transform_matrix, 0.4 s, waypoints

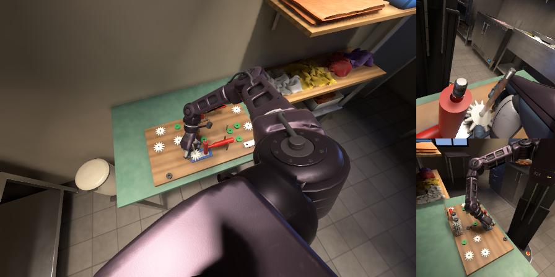R 350 -167 66, -31 -8 -95, -25 97 0, 32, tips 13 9 91, 13 70 92, 5 37 62, -8 34 56, -18 33 50. Base. Head -39 62. Camera 101 -44 711, 37 -30 -88, -64 -77 0
matrix: -0.915 -0.255 -0.314 0.350 -0.242 0.967 -0.080 -0.167 0.323 0.003 -0.946 0.066; gripper: 0.032; thumb: 0.013 0.009 0.091; index: 0.013 0.070 0.092; middle: 0.005 0.037 0.062; ring: -0.008 0.034 0.056; little: -0.018 0.033 0.050
base: 0.000 0.000 0.000
head: -0.688 1.075

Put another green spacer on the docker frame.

matrix: -0.925 -0.203 -0.320 0.347 -0.191 0.979 -0.069 -0.180 0.327 -0.003 -0.945 0.160; thumb: 0.013 0.009 0.092; index: 0.012 0.070 0.092
